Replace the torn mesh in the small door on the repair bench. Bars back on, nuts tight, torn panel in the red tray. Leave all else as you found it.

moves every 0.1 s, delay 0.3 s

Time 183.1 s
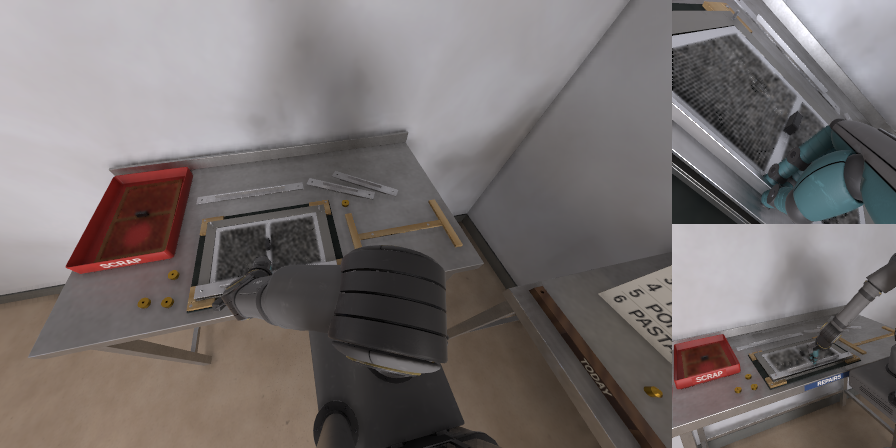C555 R458651311500600506487494599000t513533604i521542605m505543605e516550263 E488554

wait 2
Rt505525488i495488494m499488493
R501498500t499500500i500499500m500499500
R501497500t500499500i500501500m500501500
R501494501t499499500i498502501m500502500
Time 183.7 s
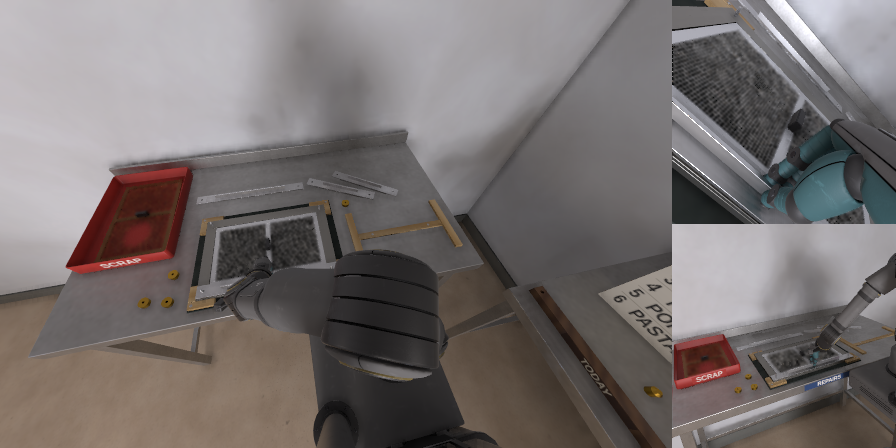C555 R458652311499600506487494599000t513533604i521542605m505543605e516551263 E488554

R501489502t500500499i499502500m500502499
R501482505t500499499i499504500m500503499
R501477512t500494499i500511499m500508500
R502475523t500488500i500518499m500513501
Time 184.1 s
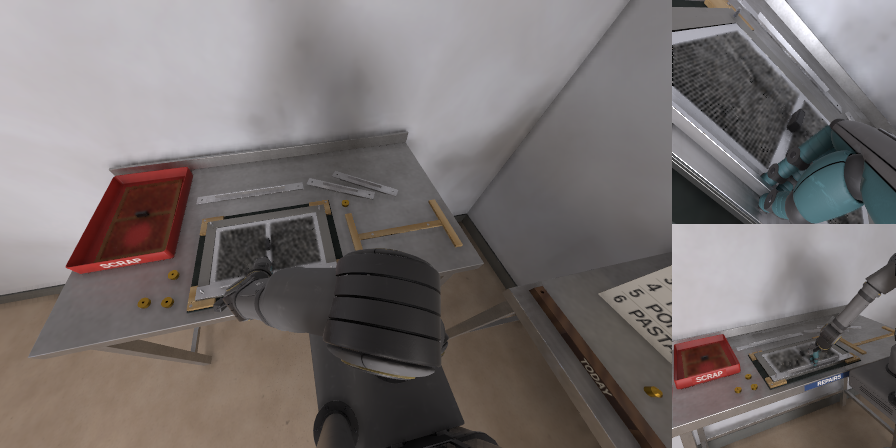C555 R458651311500600506487494599002t513529605i521543606m505545605e517550264 E488554

R503478537t500488500i500517500m500513501
R505482550499499500500t500493500i499512499
R506488561499498500500i499505500
R506494568
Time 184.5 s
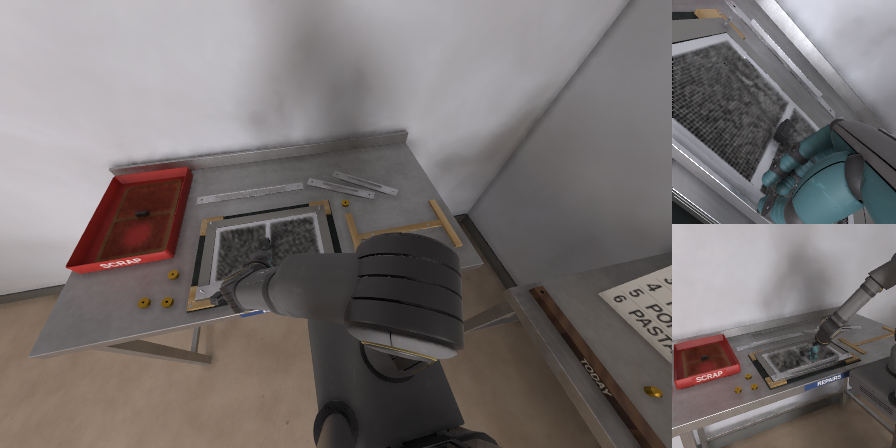C555 R458644315499600506487494599019t513522604i521553605m505554605e522548268 E488554

R506497572499498500500
R506499573499498500500
R506499574499498500500
R506500574499498500500
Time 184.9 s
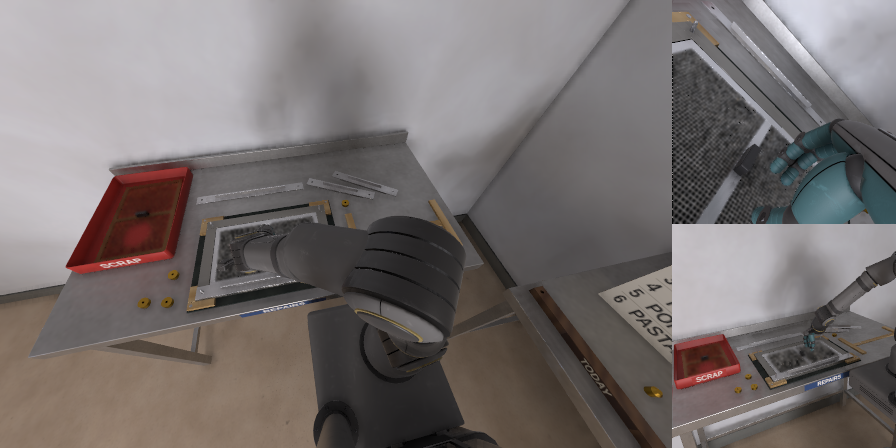C555 R459640334500600505486495599031t513518604i520561605m505561606e517550271 E488554

R506500574499498501500
R506500573499498501500
R506500573499497501500
R506500572
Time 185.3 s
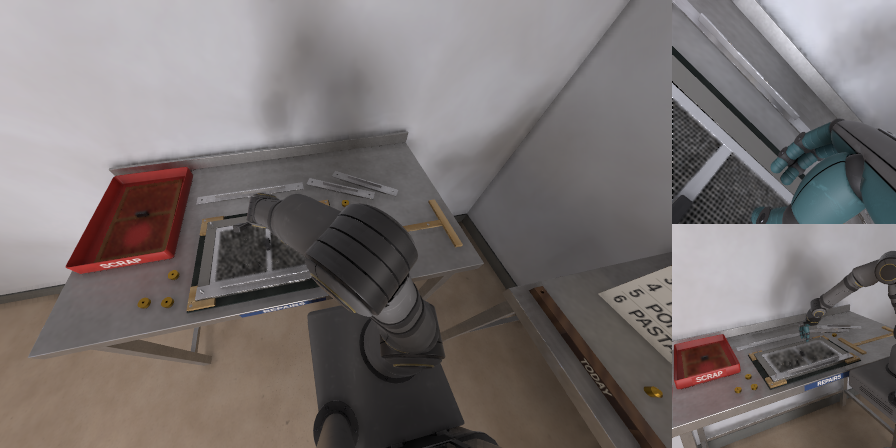C555 R460640357500600503484497599031t513517604i520561605m505561606e509554281 E488554

R506500572499497500500
R506500571
R506500565499498500500
R505500556
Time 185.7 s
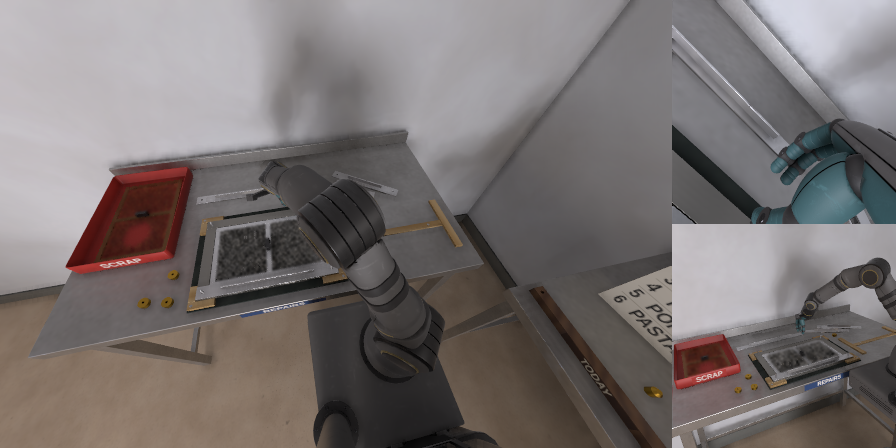C555 R462640381500600502481498598031t513517604i520561605m505561606e507561297 E488554

R504500542499499501500
R502499529
R501499516
hold
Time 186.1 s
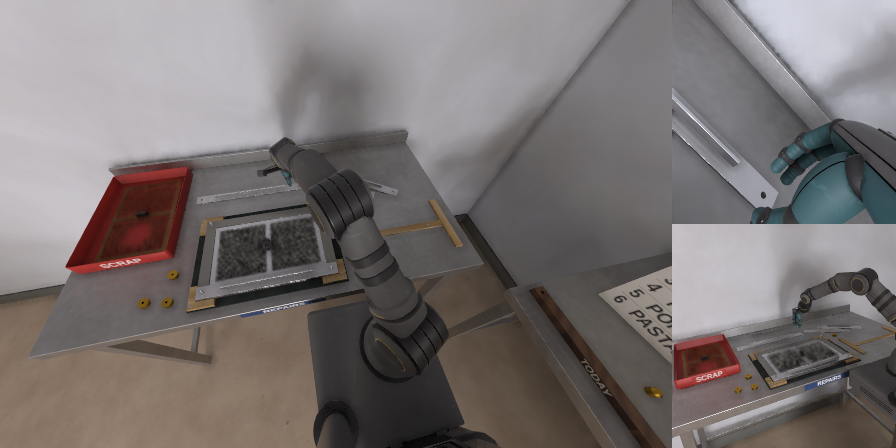C555 R463641401500600500479500598031t513517604i520561605m505561606e507572311 E488554

hold
hold
R501500500
hold
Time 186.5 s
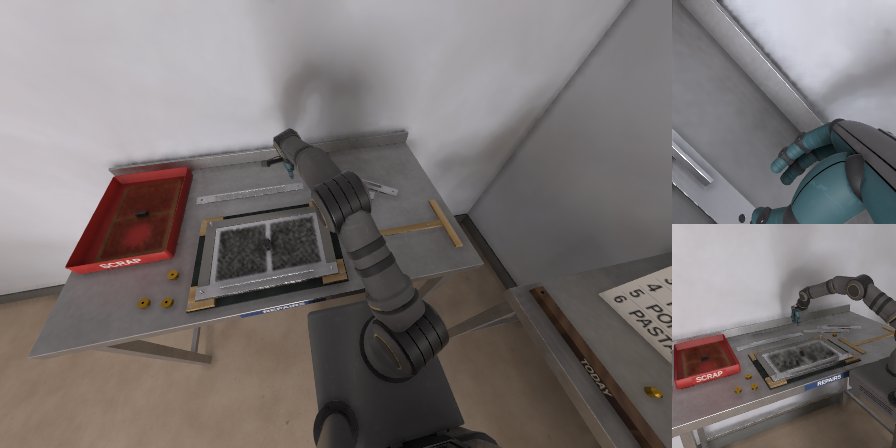C555 R463640407500600500479500598031t513517604i520561605m505561606e508576315 E488554

B500504500
B500515500
B500530500
B500545501
B500556501
B500561501
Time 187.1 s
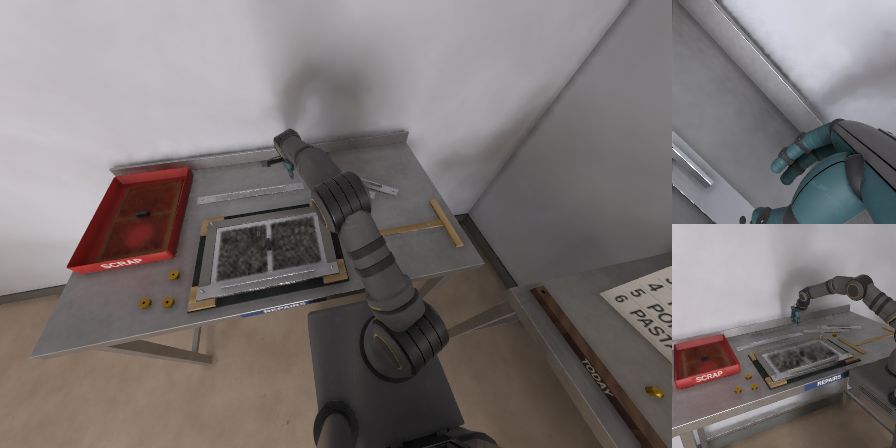C555 R463641407499600500479500598031t513517604i520561605m505561606e505576314 E488554

B500560501
B500554501
B500543500
B500529500
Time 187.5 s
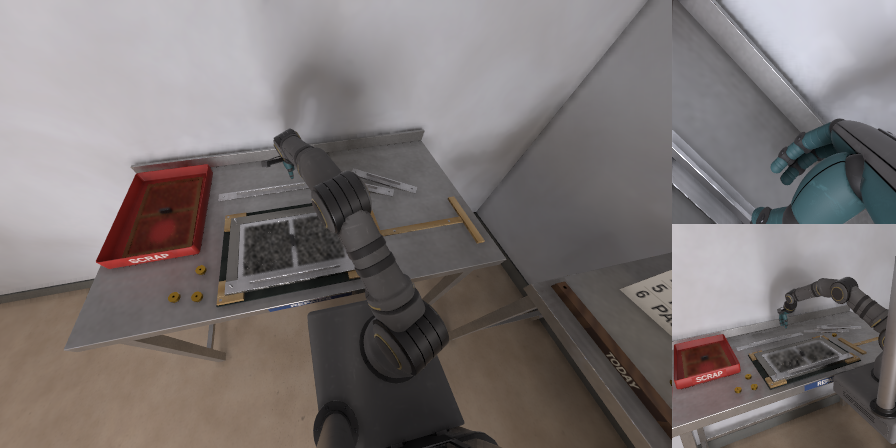C555 R463641407500600500479500598031t513517604i520561605m505561606e505576314 E488554

hold
hold
hold
hold
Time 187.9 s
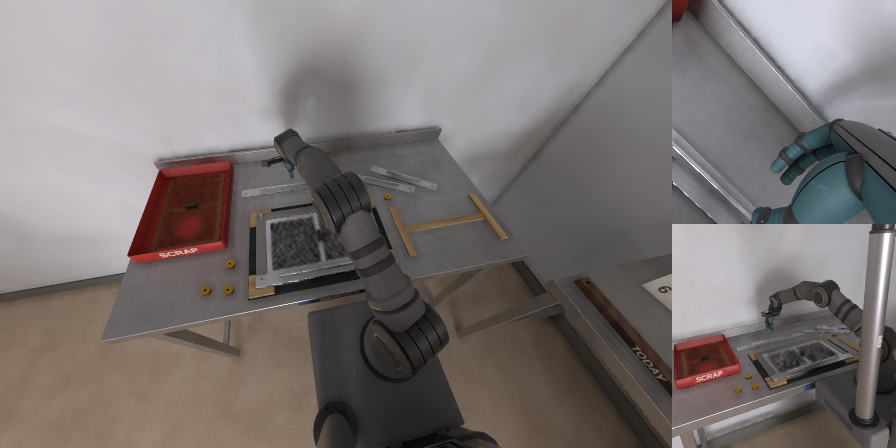C555 R464641407500600500479500598031t513517604i520561605m505561606e509575315 E488554

hold
hold
hold
R501503500t500503500i500497500m500496499
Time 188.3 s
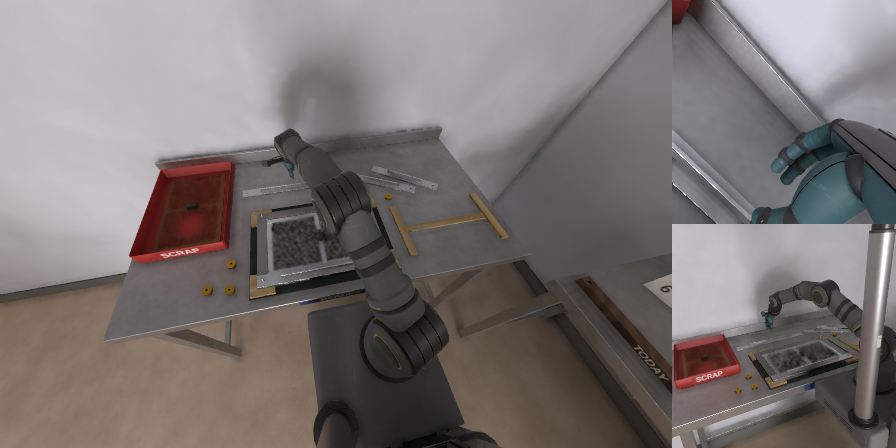C555 R463641407500600500479500598031t513517604i520561605m505561606e508576314 E488554

R501508500t500505500i500495500m500494499
R501517500m500495500
R502524500t500504500i500495500m500496500
R502529500t500503500i500495500m500496500
R502529501t500503500m500495500
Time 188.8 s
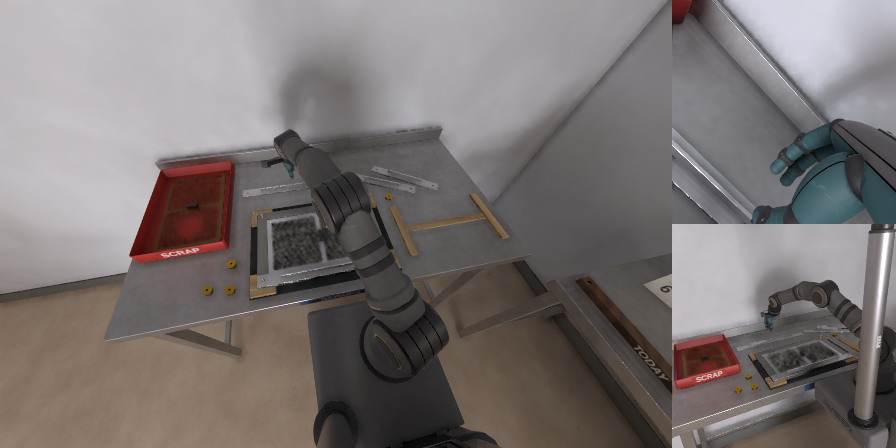C555 R463642407500600500479500598024t513520604i520558605m505557605e508576315 E488554

R501525501t500503500i500495500m500495500
R501521500t500503500i500495500m500495500
R501514500t500503500i500495500m500495500
R501510500t500504500i500495500m500495500
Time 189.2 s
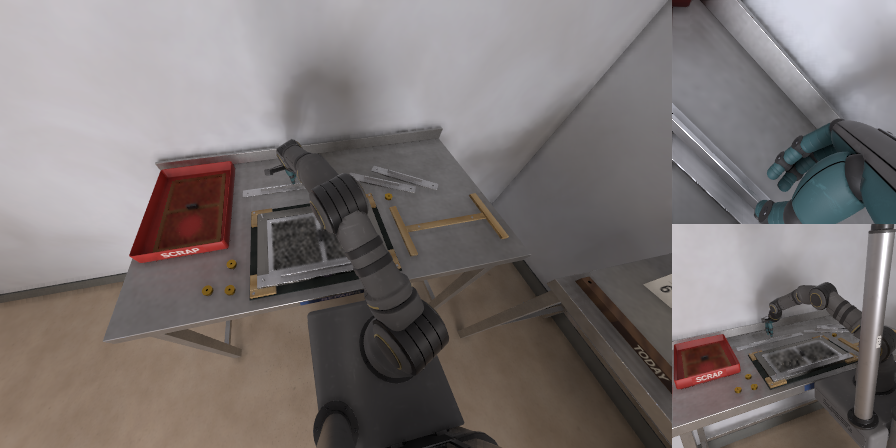C555 R464651407500600500479500598016t513524604i520553605m505552605e506579316 E488554

Rt500504500i500495500m500495500
Rt500504500i500495500m500501500
Rt500504500i500495500m500502500
Rt500504500
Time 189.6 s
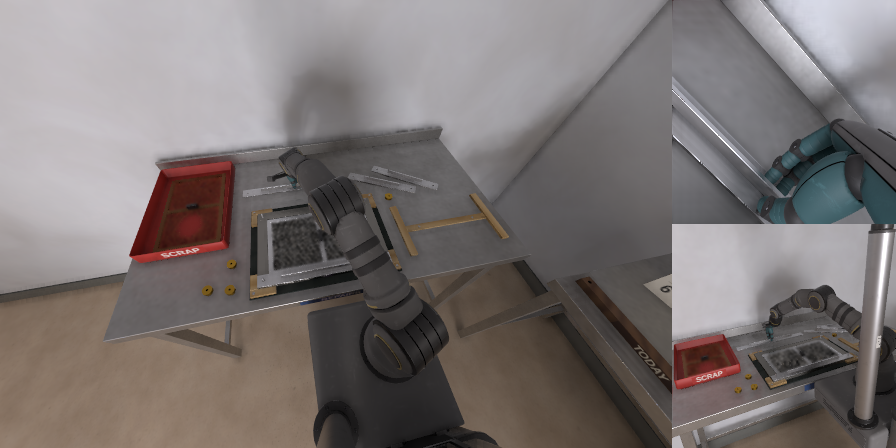C555 R464656407500600500479500598007t513528604i520547605m505547605e506581317 E488554

Rt500507498i499495498m500495498
Rt503524488i496487493m499486493
Rt506537476i494480488m498480488
R501499500t507539472i494478486m498481487
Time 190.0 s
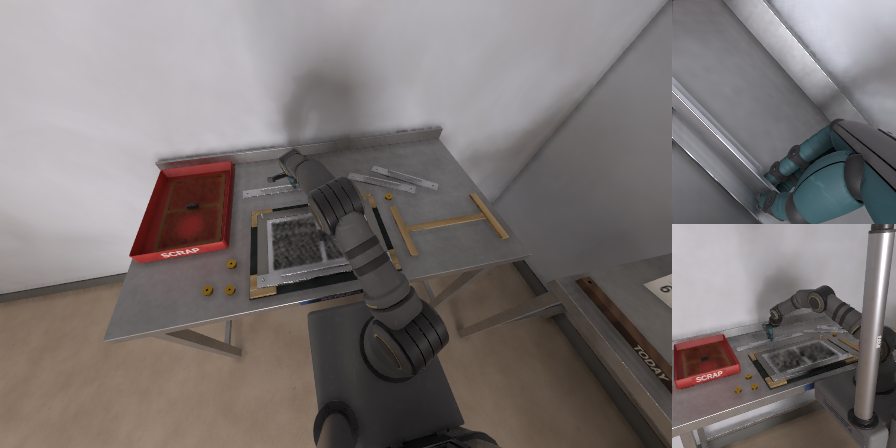C555 R464656407500600500479500598003t513530605i520544606m505548605e506581317 E488554

R501498500i496477487
R501497500m498481488
R501494500
R501491500m498481487
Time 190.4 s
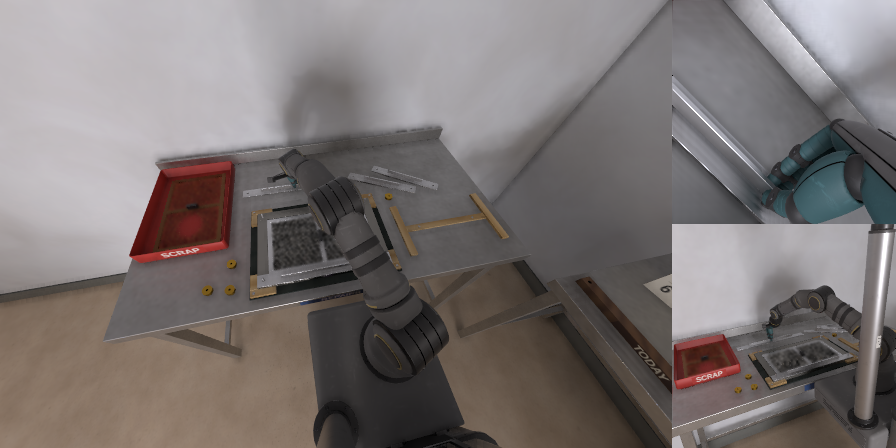C555 R464656407500600500479500598000t513533603i519543605m505543604e506581317 E488554

R501488500
R501486500t506536474i493476486m498480486
R501487500
R501489500
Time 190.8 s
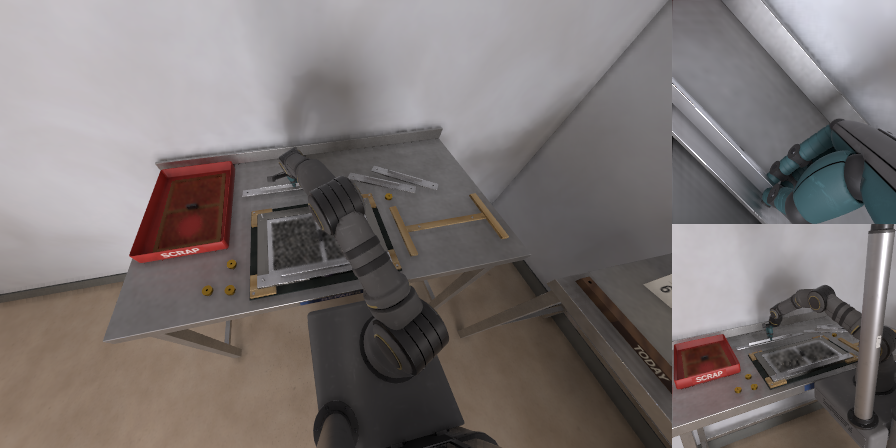C555 R464655407500600500479500598000t513534603i520544606m505544605e506580317 E488554

hold
hold
hold
hold
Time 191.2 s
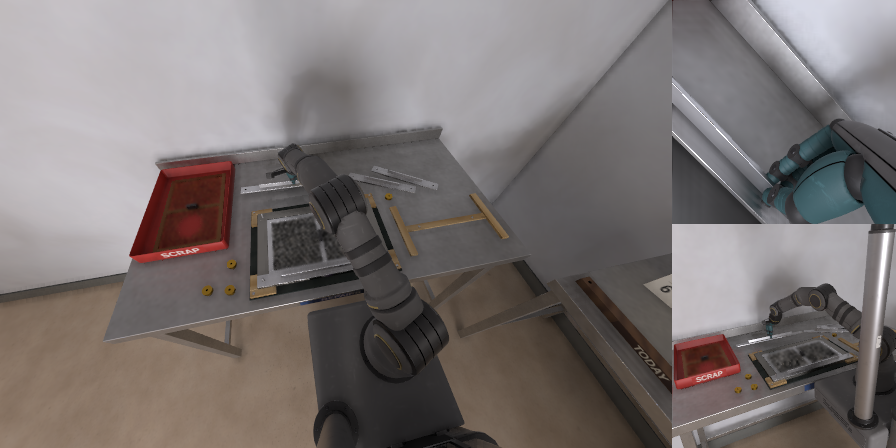C555 R464651407500600500479500598000t513534603i520543606m505544605e507579316 E488554

R501496500
R501493500
R502487498
R503482496
R508478489501500500500
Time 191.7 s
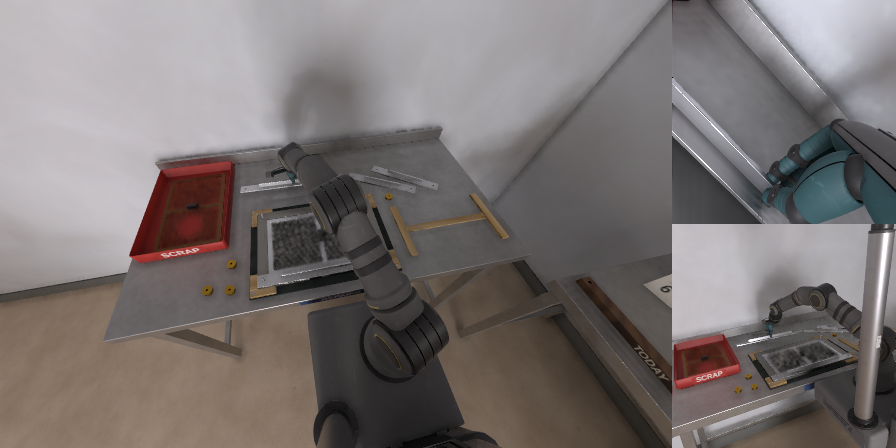C555 R464651407500600500479500598000t513534603i520543606m505544605e507578316 E488554

R513477482503500500500
R521479470505500500500
R527484460506500501500
R533490452506500501500
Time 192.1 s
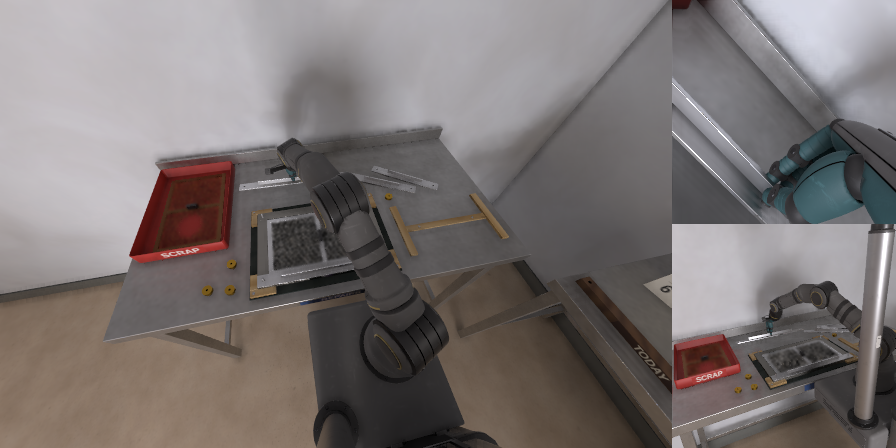C555 R465645405500600501479499598000t513534603i520543606m505544605e508573312 E488554

R536496448507500501500
R535502449506500500500
R532508452506500500500
R526512461504500500500
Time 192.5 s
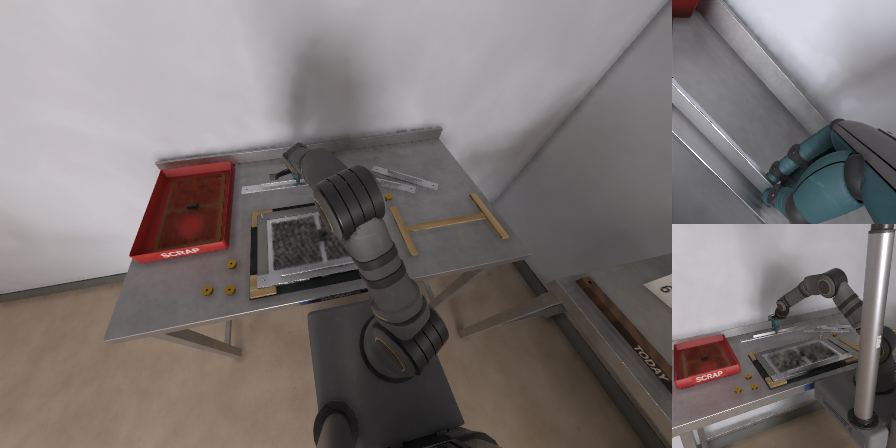C555 R474640393499600508479492597000t513534603i520543606m505544605e512559299 E488554

R520513471503500500500t505536475
R512511483502500500500
R507508492
R503504497
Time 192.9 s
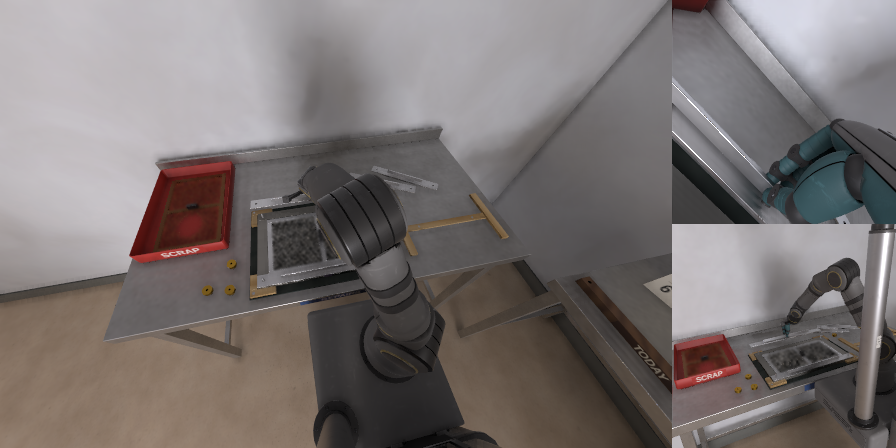C555 R484643379498599515479485597000t513534603i520543606m505544605e512554286 E488554

hold
hold
hold
hold
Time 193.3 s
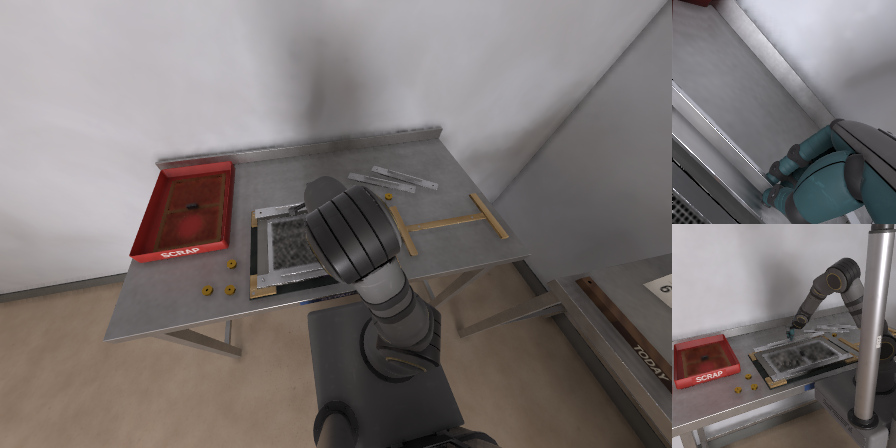C555 R486646376498599516479484596000t513534603i520543606m505544605e510555284 E488554

R501500501500501500500
R501501501
hold
R501501500500501500500
hold
R500501500
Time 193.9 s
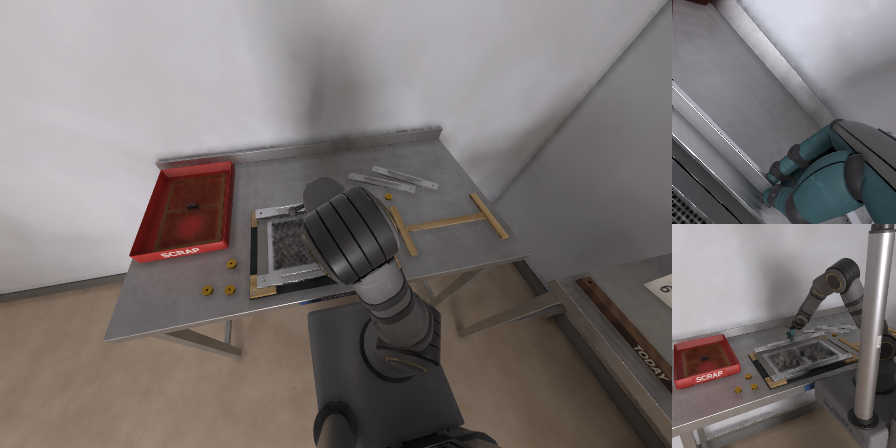C555 R486646376498599516480484597000t513534603i520543606m505544605e509555284 E488554

R500501501
R500503501
R501504501
R501505500
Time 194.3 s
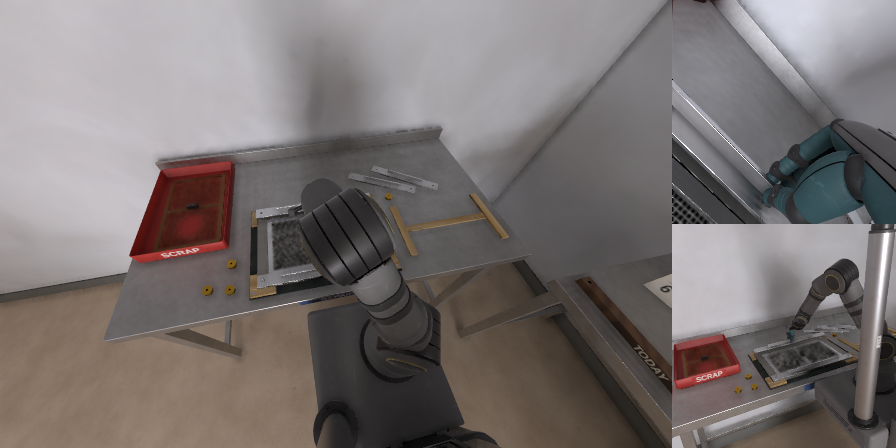C555 R486647376499599516480484597000t513534603i520543606m505544605e509555284 E488554

R501504500
hold
hold
hold
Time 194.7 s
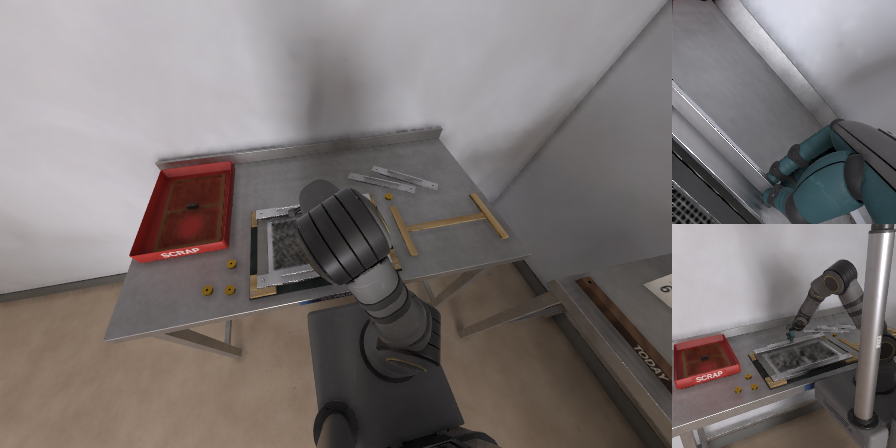C555 R486648376498599516480484597000t513534603i520543606m505544605e508556285 E488554

R501501500t506536476i493476485m498479485
R501503500500500501500
R501506500
R501508501
R501508501
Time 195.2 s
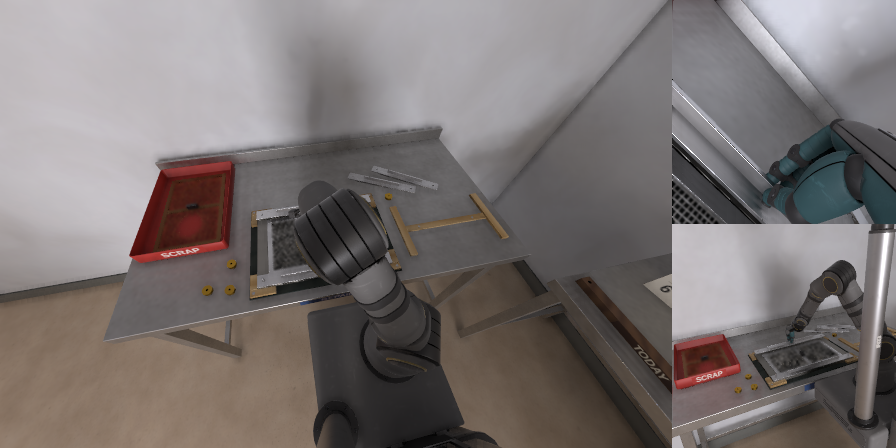C555 R486649376499599516480484597000t513534603i520543605m505544605e507556285 E488554

R501507501
hold
hold
hold
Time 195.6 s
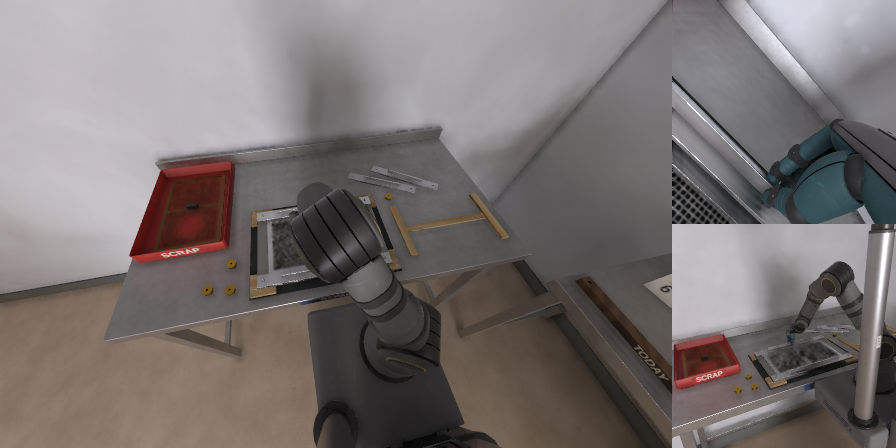C555 R486652376498599516481484597000t513533603i520543605m505543604e505558286 E488554

Rt504529485i495481490m498484490
R501499500t501511496i498493497m500494497
R501497500t500499500i500501500m500501500
R501495500t500499500i500501500
R502488501t500498500i500502500m499501500
R504481502500501501500t500499499m500502499
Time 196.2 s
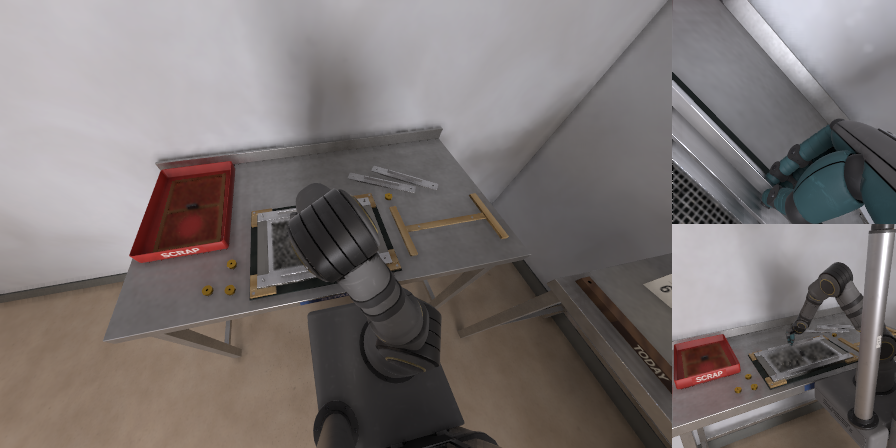C555 R486652376498599516481484597000t513533604i520544606m506544605e505558286 E488554

R512475506500503501500t500496500i500507500m500506500
R522474511499505501500t500490500i500512499m500512500
R536477519498507501500t500491501i500511500
R548483525497509501500
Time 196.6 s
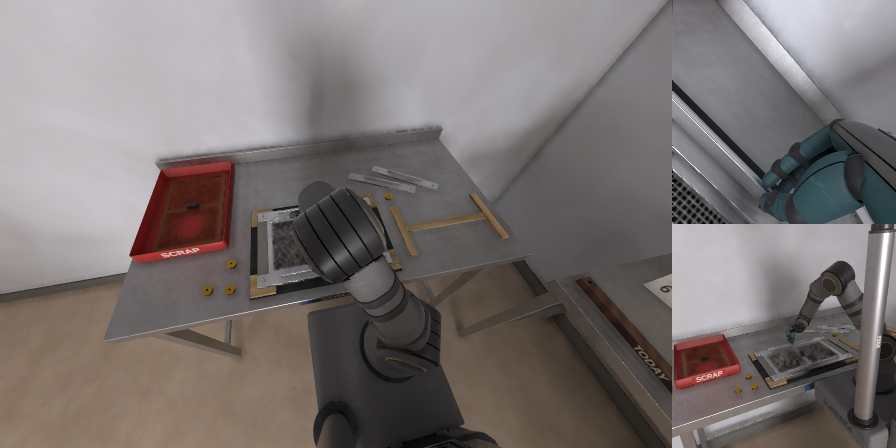C555 R486648376497599516481484597003t513530603i520546606m505546605e509555285 E488554

R558489530497511501500
R564494533496513501500
R567498534496513501500
R568499535496514501500
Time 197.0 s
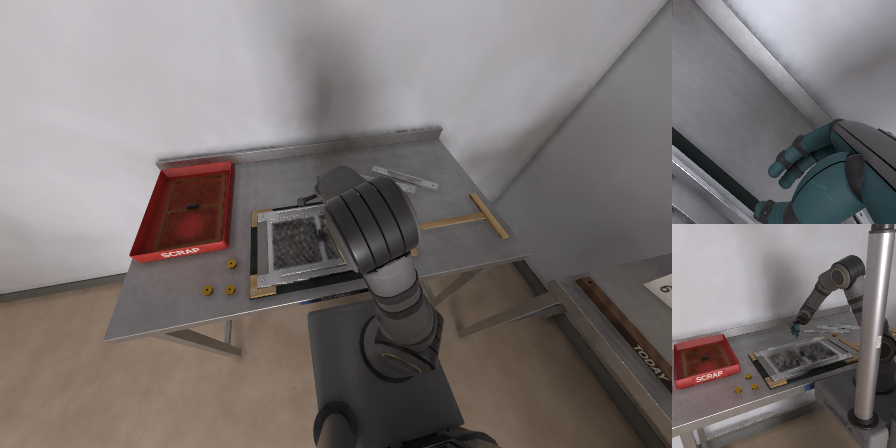C555 R498641382498599514489486598023t513521604i520557606m505557605e519552289 E488554

R569500534496514501500
R569500534497514501500
R569500534497514501500
R569500535497513501500
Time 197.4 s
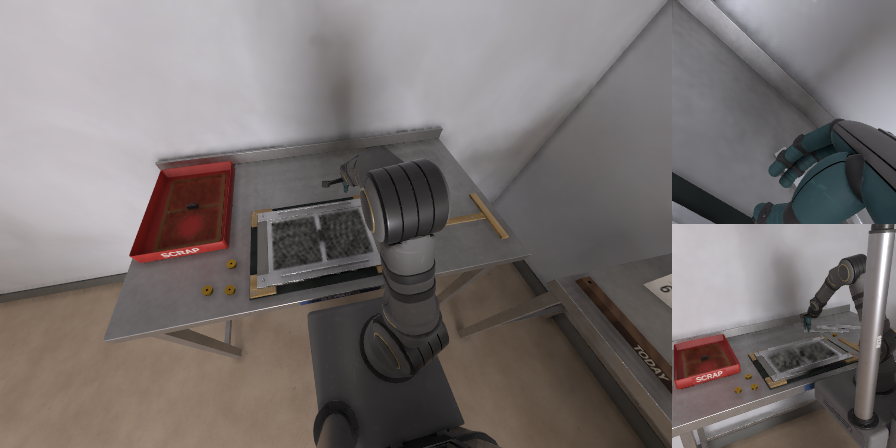C555 R518640393499600510504490599024t513521604i520557606m505558605e528554298 E488554

R568500535496513500500
R568502534496513500500
R566507533497513500500
R563513531497513500500
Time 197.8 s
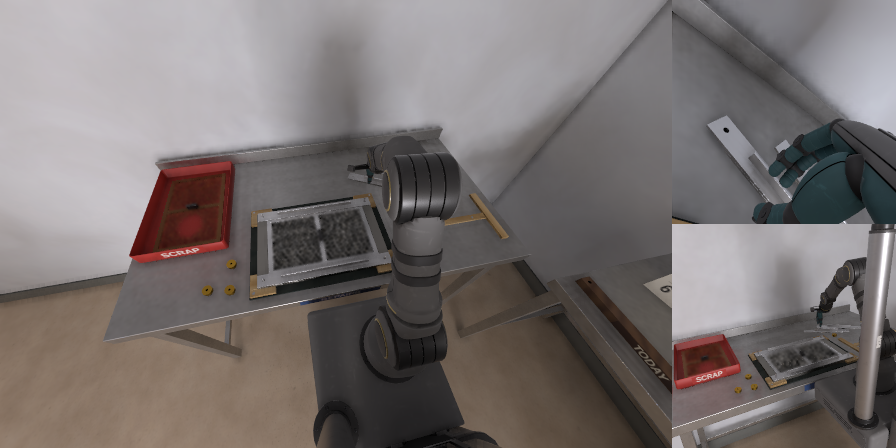C555 R540640404499600506519495598024t513521604i520557606m505558605e536559308 E488554

R555519527498511500500
R546523523498510500500
R534521517499507499500
R523517512499505499500
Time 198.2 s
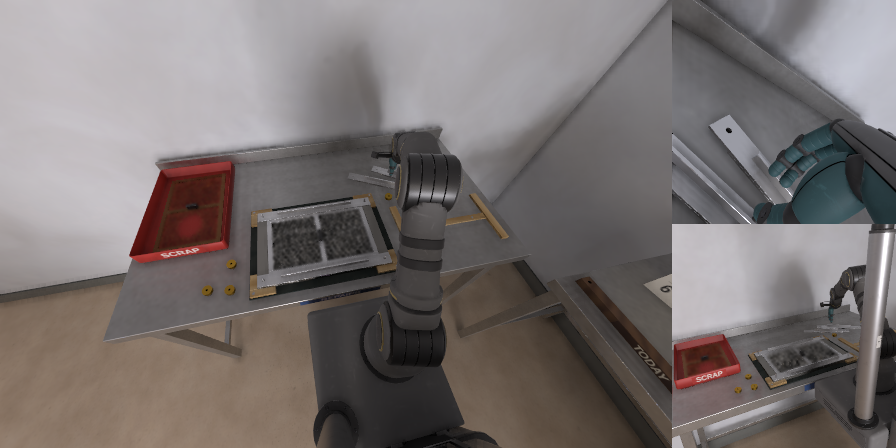C555 R561643415499600501533499594024t513521604i520557606m505558605e543568318 E488554

R512510506
hold
hold
hold
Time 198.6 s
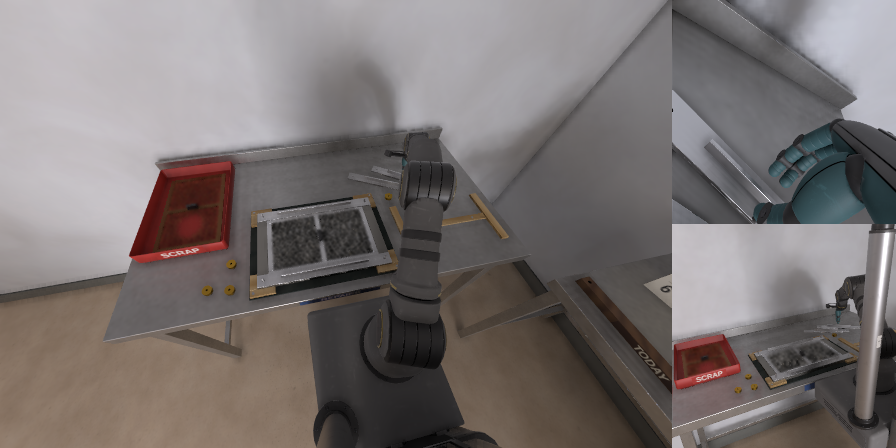C555 R572650420499600500540501592024t513521604i520557606m505558605e546577324 E488554

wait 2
R500501501t500504500i500496499m500498500
R500503501501500500500t500506500i500494499m500496500
R500506501i500494500m500496500
R500508500t500505500m500496500
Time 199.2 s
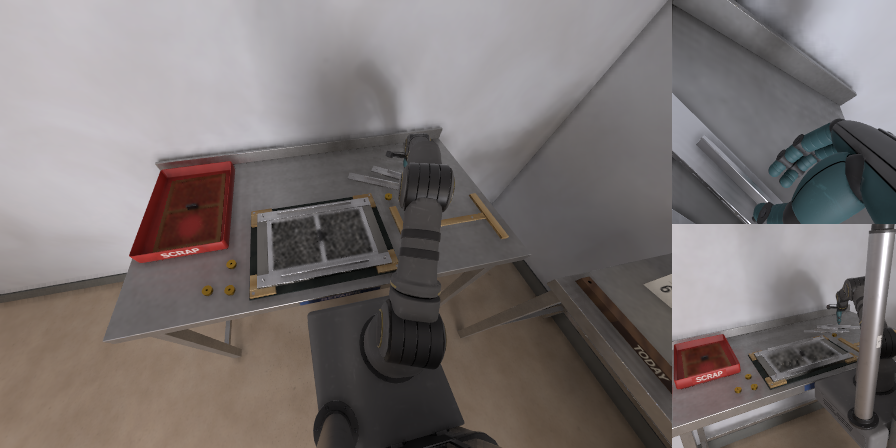C555 R573650421500600500541500591023t513521604i520557606m505557605e546577324 E488554

R500510500t500504500i500496500m500496500
R500510500t500504500i500495500m500496500
R500509500t500504500i500495500m500496500
R500506500t500504500i500495500m500495500
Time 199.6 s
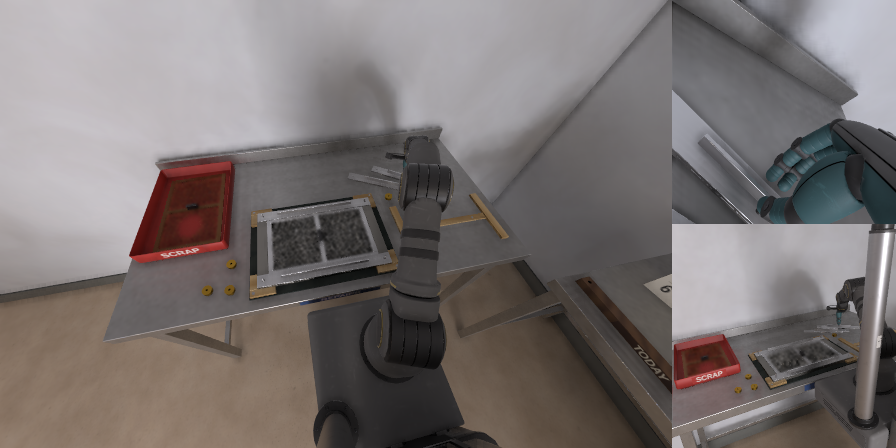C555 R573653421500600501541500591012t513527604i520551605m505552605e546578325 E488554

Rt500504500i500494500m500495500
Rt500504500m500495500
Rt499500500i500499499m500495500
Rt500509497i498493497m500497498
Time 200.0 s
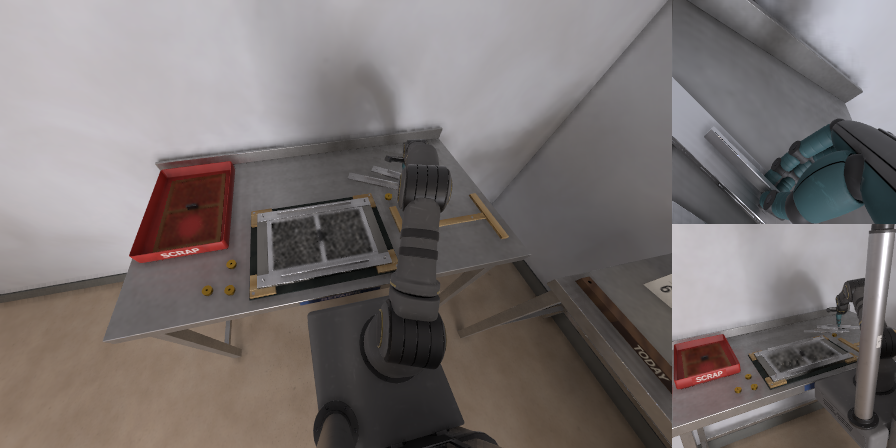C555 R573655421500600501541500591003t513531605i520546606m505547605e546579325 E488554

Rt503526487i496486493m499490493
Rt506540474i494480489m498484488
R501499500t508543469i494479487m498483488
R501497500t508543469i494477487m498482489
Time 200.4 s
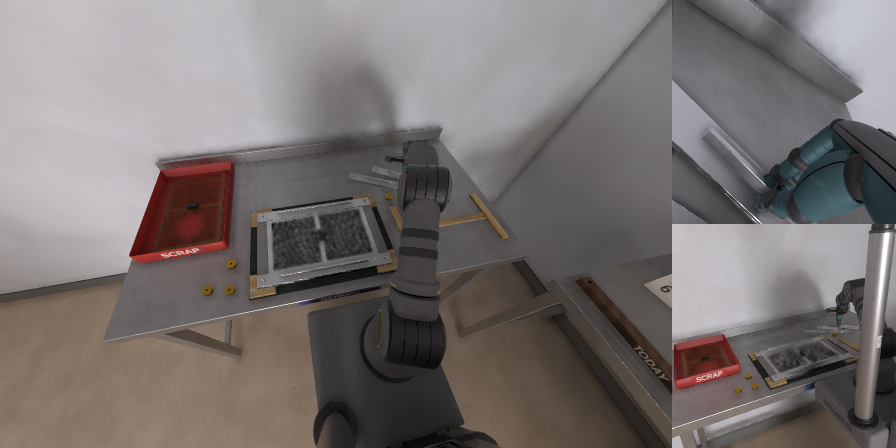C555 R573655421500600500541500591000t513531605i519542606m505544604e546579325 E488554

R501494500t508542470
R500491500m498482488
R500488500m498481487
R500487500
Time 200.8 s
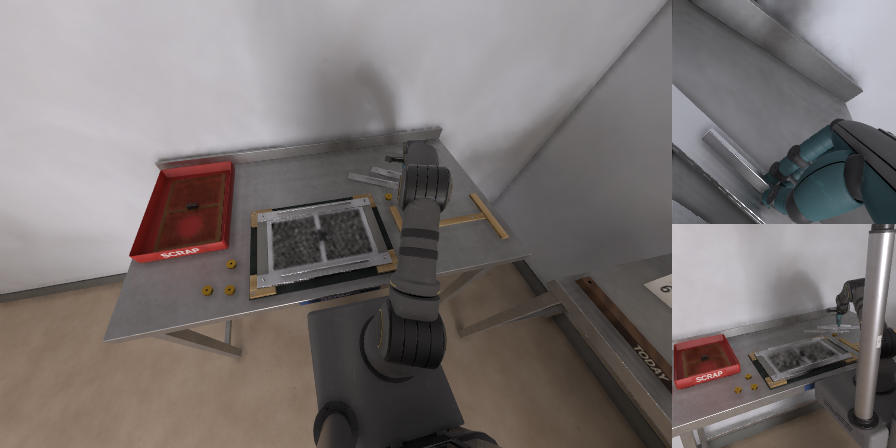C555 R573655421500600500541500591000t513534604i521543606m506544605e546579325 E488554

R500488500
R500490500
R500493500
hold
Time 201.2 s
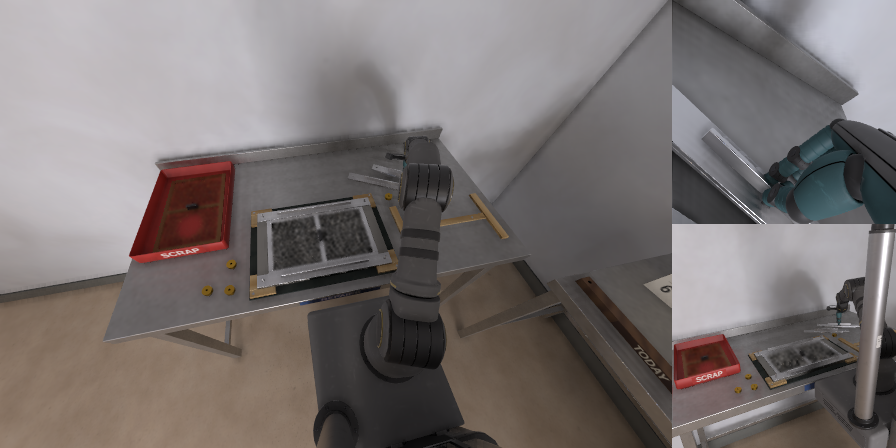C555 R573651421500600501541500591000t513534604i521543606m505544605e546577324 E488554

hold
hold
R500496500
R500493499
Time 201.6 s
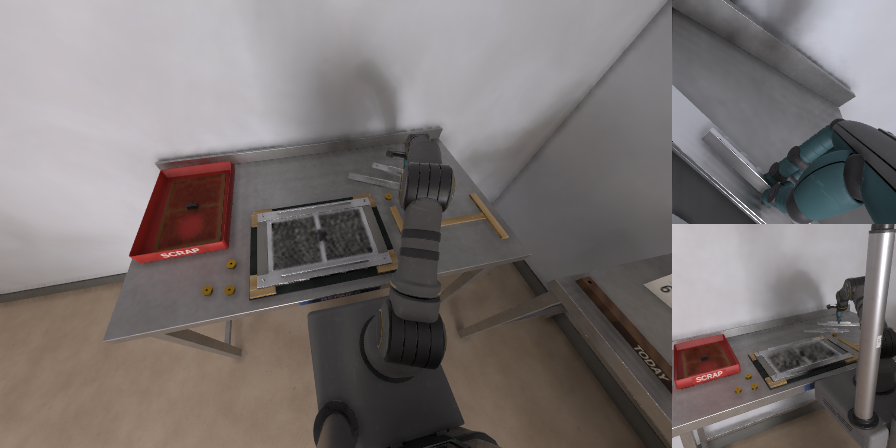C555 R573650421500600500541500591000t513534604i521543606m505544605e546577324 E488554

R498486497500501500500
R496481492500503500500
R490478483500507499500
R484479473500512499500
R477484462500517498500
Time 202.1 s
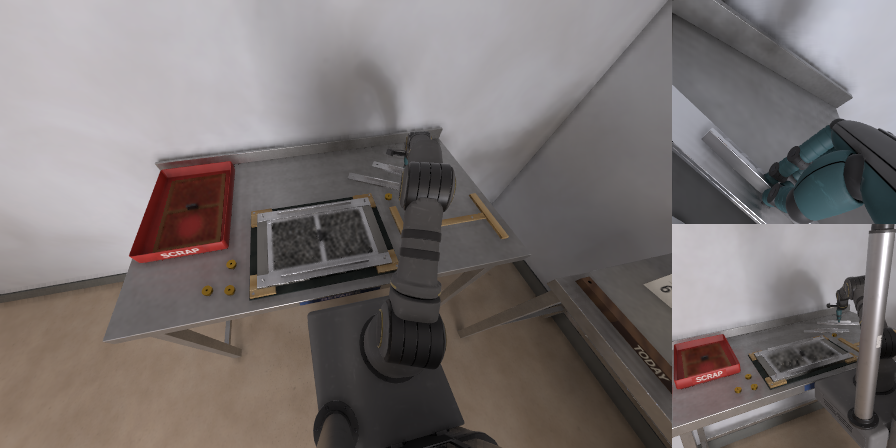C555 R572647420500600501542500591000t513534604i521543606m505544605e546575323 E488554

R473489454500521498500
R470494448500523498500
R468497445500525498500
R468498444500525498500
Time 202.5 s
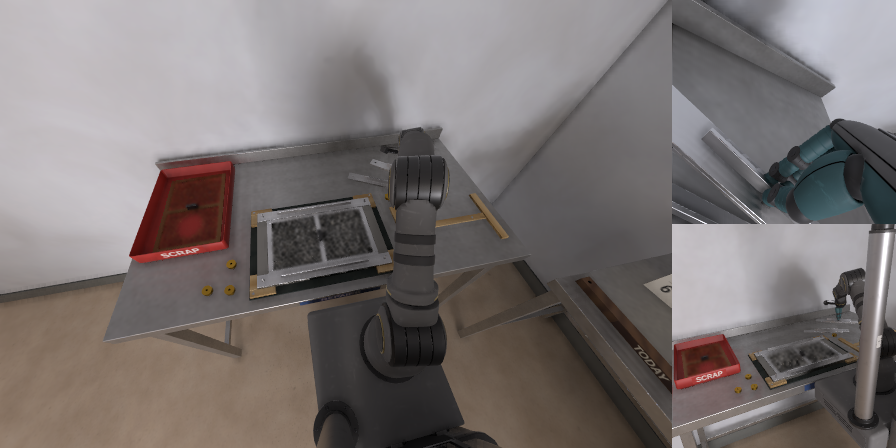C555 R566641410502600501555499583000t513534604i521543606m505544605e535565316 E488554

R468499444500526498500
R468499445501526497500
R468500445501526497500e475490465
R468499445501525497500
